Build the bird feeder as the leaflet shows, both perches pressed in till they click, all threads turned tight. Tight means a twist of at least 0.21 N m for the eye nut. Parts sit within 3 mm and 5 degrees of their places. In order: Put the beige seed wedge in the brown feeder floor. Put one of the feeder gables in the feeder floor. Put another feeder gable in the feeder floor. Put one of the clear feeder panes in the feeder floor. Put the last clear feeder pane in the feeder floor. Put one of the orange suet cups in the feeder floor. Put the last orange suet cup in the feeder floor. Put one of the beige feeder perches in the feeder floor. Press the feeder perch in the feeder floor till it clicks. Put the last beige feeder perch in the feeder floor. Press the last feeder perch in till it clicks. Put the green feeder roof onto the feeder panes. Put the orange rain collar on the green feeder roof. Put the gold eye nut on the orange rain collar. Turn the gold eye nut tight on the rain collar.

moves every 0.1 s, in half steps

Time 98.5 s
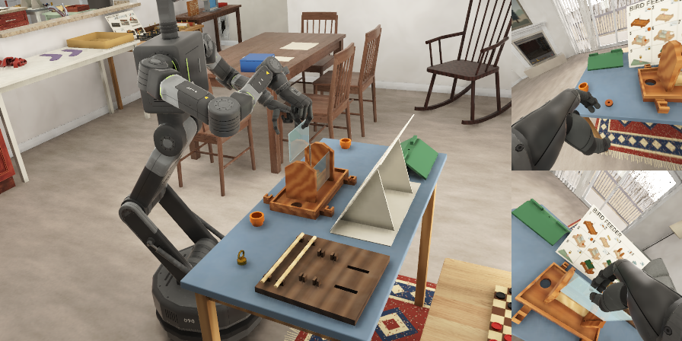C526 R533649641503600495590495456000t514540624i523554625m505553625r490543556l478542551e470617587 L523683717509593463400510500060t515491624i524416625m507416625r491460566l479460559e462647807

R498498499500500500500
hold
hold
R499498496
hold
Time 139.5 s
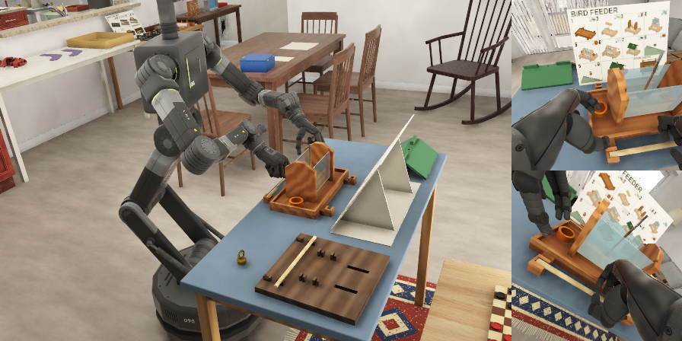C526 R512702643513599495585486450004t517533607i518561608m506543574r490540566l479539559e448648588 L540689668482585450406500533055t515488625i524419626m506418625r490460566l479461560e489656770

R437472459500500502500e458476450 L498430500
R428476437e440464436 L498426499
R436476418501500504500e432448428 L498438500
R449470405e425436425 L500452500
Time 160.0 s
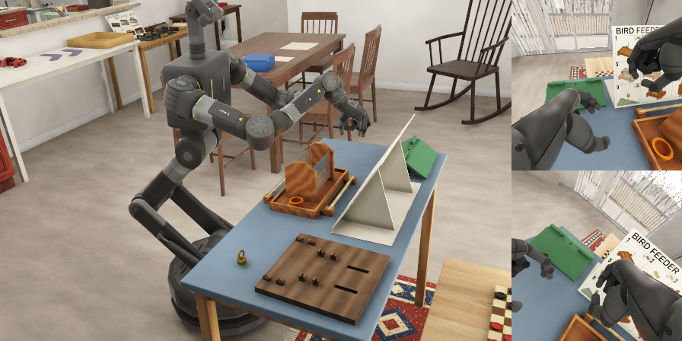C526 R585667657503600509594500466004t517533607i518561608m507543574r490540566l479539559e497646623 L587679687478581446408500538055t515488625i524419626m506418625r490460566l479461560e526673775

B533557467
B534558467
B533556468
B530551471
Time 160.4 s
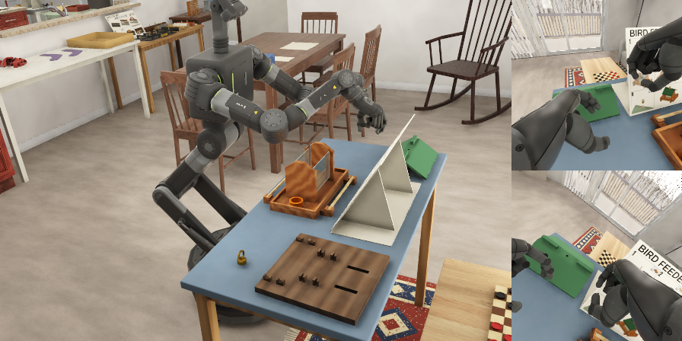C526 R601667661504600509590500457004t517533607i518561608m507543574r490540566l479539559e509646635 L606679691472581448412500547055t515488625i524419626m506418625r490460566l479461560e553673784

B526545474
B521538479
B516529484
B510519490
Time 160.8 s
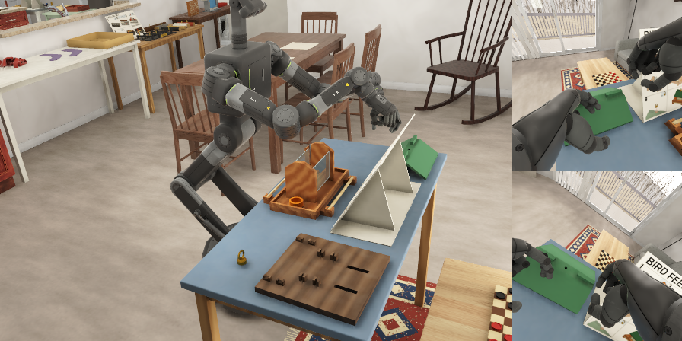C526 R612667663504600509587501451004t517533607i518561608m507543574r490540566l479539559e518646643 L619679692469581450415500553055t515488625i524419626m506418625r490460566l479461560e572673789

B505508495
hold
hold
hold
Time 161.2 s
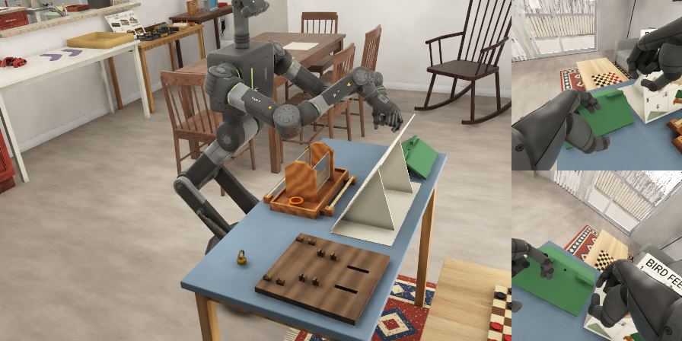C526 R613667663505599509587500450004t517533607i518561608m507543574r490540566l479539559e520646644 L619679691469581450415500553055t515488625i524419626m506418625r490460566l479461560e575673789

hold
hold
hold
hold
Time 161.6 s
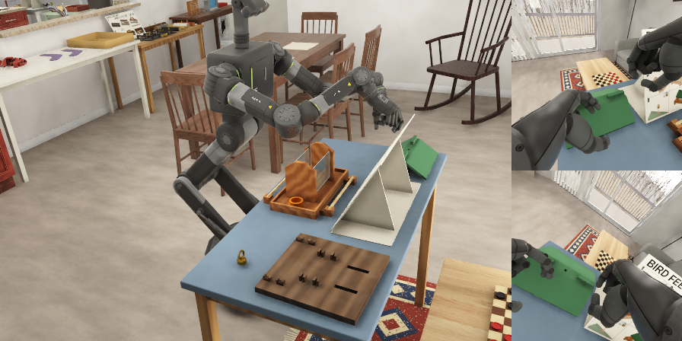C526 R613667663504600509587500450004t517533607i518561608m507543574r490540566l479539559e520646644 L620679692469581450415500553055t515488625i524419626m506418625r490460566l479461560e575673789

hold
Lt500501500i499499500m500501500
Lt500505500i498493501m500509497
R498498501 Lt500513501i495485501m499526483
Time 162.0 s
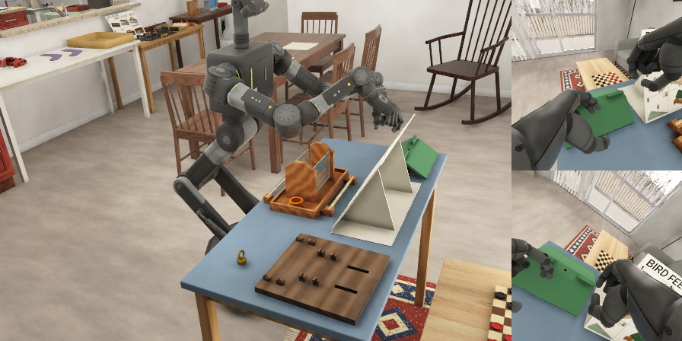C526 R613667663505600509587500450004t517533607i518561608m507543574r490540566l479539559e520646644 L620679692469581450415500553056t515489625i523416626m506420625r490460566l479461560e575673789

Lt500520499i494480499m500534464
Lt500519498i494484497m500526458
Li496491497m501513471
hold
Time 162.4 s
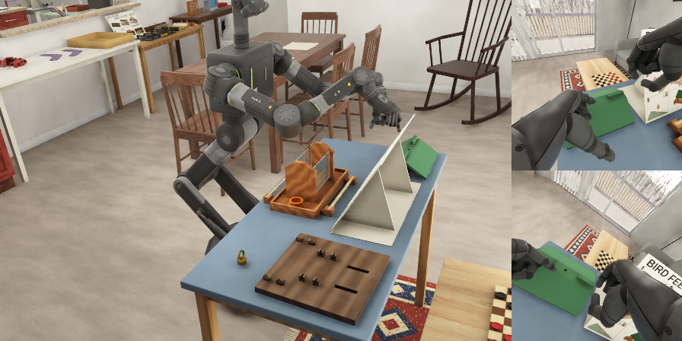C526 R613667663504600509587500450004t517533607i518561608m507543574r490540566l479539559e520646644 L620679692469581450415500553070t515511623i516397625m506455581r490460566l479461560e575673789

Lm501501493
hold
hold
R511508494t500494500i499505499 L503498501t500490502i499505501m500500499
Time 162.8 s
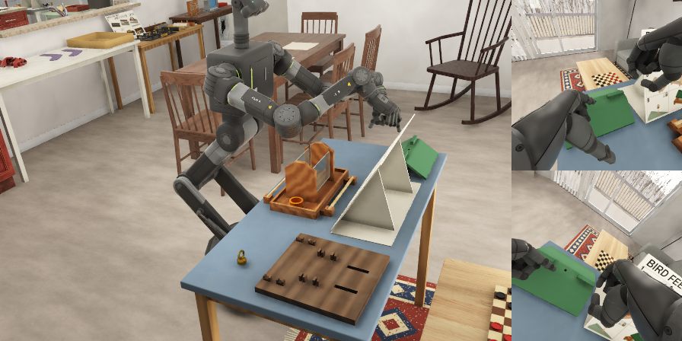C526 R613667663504600509587500450004t517533607i518561608m507543574r490540566l479539559e520646644 L620679692469581450415500553071t515512623i516397625m507456575r490460566l479461560e575673789

R526520493t500492500i499507500 L505496502t500485502i499511501
R547540495 L511494503t500485501i500511500
R562554501 L515494503t500490500
R564564493 L521494505498498501500t500491499i500507499
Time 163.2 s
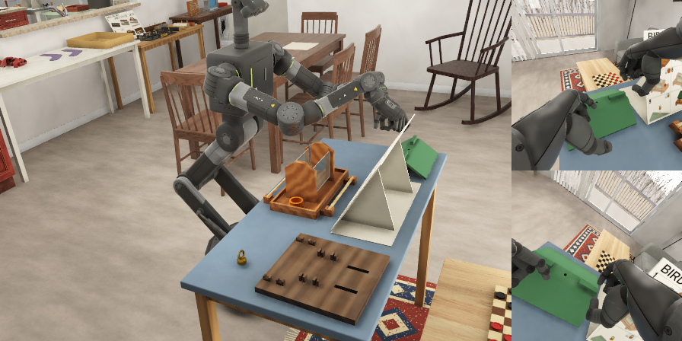C526 R620672662504600509587501450015t517526607i517568608m507543574r490540566l479539559e524646650 L622678692469581450415500553049t515497625i515409626m506456574r490460566l479461560e576672789

R560562484501500497500 L523494506t500489500i500511500
R536552479 L527494508t500488500i500513500
R516538483 L531496511498500501500t500489500i500512500
R501520488 L534496513498498501500t500491500i500512500
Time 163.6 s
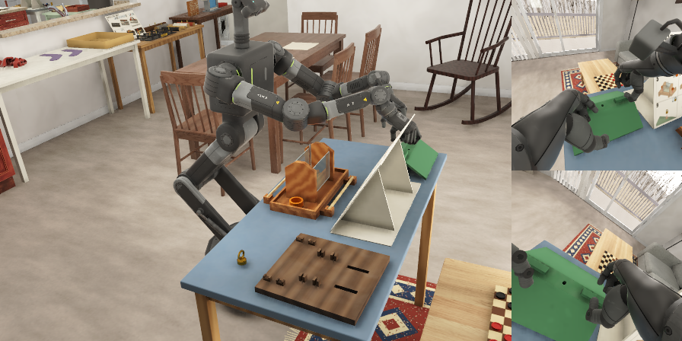C526 R630685659504599509587501450015t517525607i517568608m507543574r490540566l479539559e528645656 L628678694468580449415500553028t515483625i515423625m506456574r490460566l479461560e577670789

L534494513498498501500t500492500i500505500
L538494512498498501500t500498500i500505500
L540498506496498502500t500497500
L540500503t500498499i500504499l500500499
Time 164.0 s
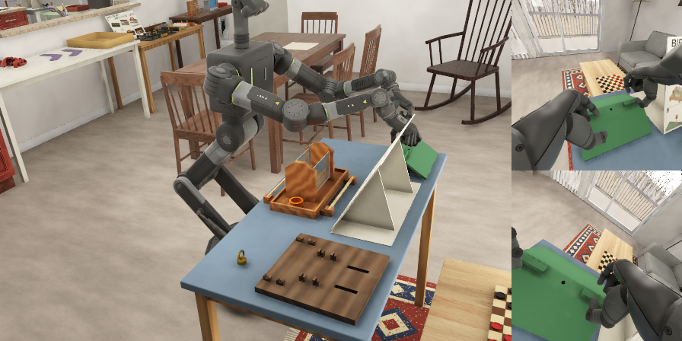C526 R630686659505599509587500450015t517525607i517568608m507543574r490540566l479539559e528646656 L636678696468579447414499552019t515477625i515431625m506457574r490460566l479461560e579667787

L540502503497498499500t501491498i501509498m500500498r500500498l500499498
L539504504498498501500t500498500i500502500m499500500r500499500l500499500
L538506503498498501500t500494499i500506499m500500499r500500499l500500499
L535506502498498501500t499503501i499496501m500500501r500500501l500500501
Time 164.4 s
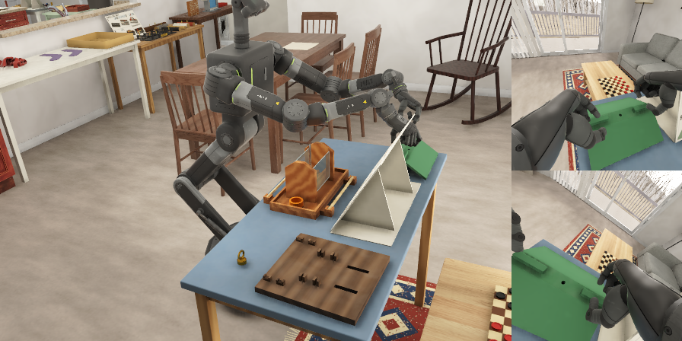C526 R630686659505599509587500450015t517525607i517568608m507543574r490540566l479539559e528646656 L644679697467577446414499551011t515472624i516436625m506457573r490459565l478461559e581664784

L532506501
L526506502
L523506501497498499500
L516508500i500499500
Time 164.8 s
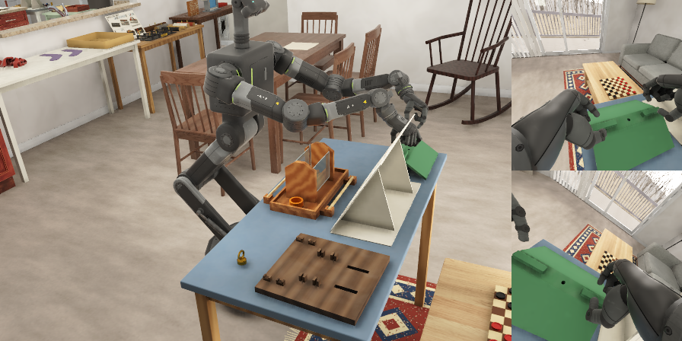C526 R630686659505599509587500450015t517525607i517568608m507543574r490540566l479539559e528646656 L650681697468577445414500550014t515474624i515433625m506457574r490460566l478461560e583661781

L511508499
L504506498
L498504496
L496502497
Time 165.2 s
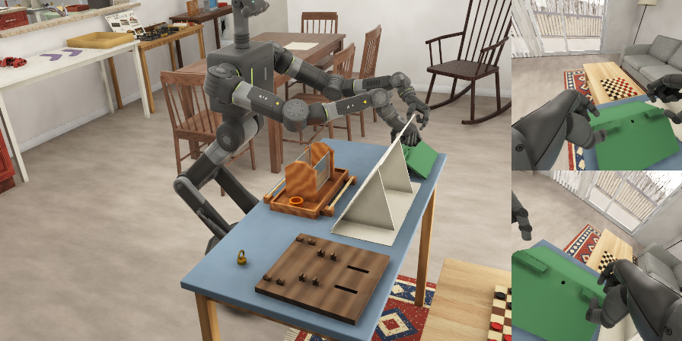C526 R630686659505599509587500450015t517525607i517568608m507543574r490540566l479539559e528646656 L652683697468577444413500550015t515474624i515432625m506457574r490460566l478461560e583661780

hold
hold
hold
R498512501 L494510497
R498526501 L491522491
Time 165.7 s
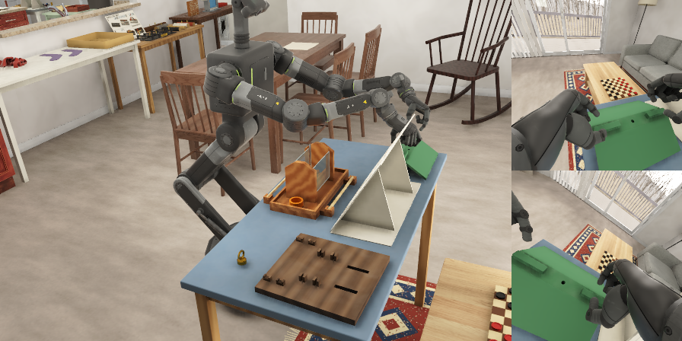C526 R630687659505599509587500450015t517525607i517568608m507543574r490540566l479539559e528646657 L652683696468577444413500550015t515474624i515432625m506457574r490460566l478461560e583661780

R496540502 L489536488501500502500
R498542501499500498500t500503500i500497500 L490538485t501497500i500502500
R498536501t500505500i501495500 L491534487t500495500i500504500
R498526501i501495500 L491524491t500495500i500504500
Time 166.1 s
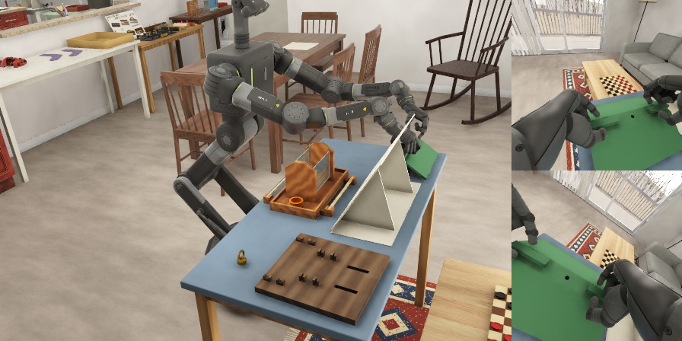C526 R631695659505599509587500450012t517527607i517566608m507543574r490540566l479539559e527649659 L650691694467576444413499550012t515472624i515434625m506457574r490460566l478461560e581663777

R497510499t500503500i501495500 L495510496t500495500i500504500
Rt500502500i500495500 Lt500496500i500505500
Rt500502500i500495500 L497498499t500496500i499500500
Rt500502500i500495500 Lt500497499i500503499
